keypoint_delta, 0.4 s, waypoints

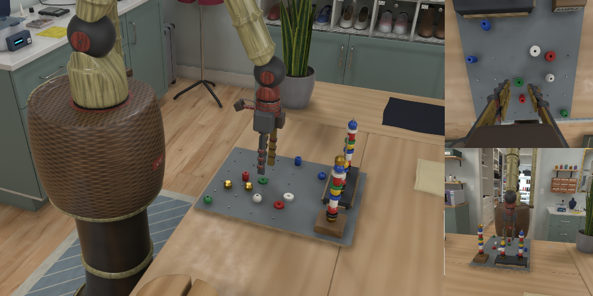R 117 753 1118, -1 100 0, -36 0 -93, 41. Base. Camera 833, 0 53 85, 100 0 0

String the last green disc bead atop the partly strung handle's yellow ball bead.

R501537500499501501499501501
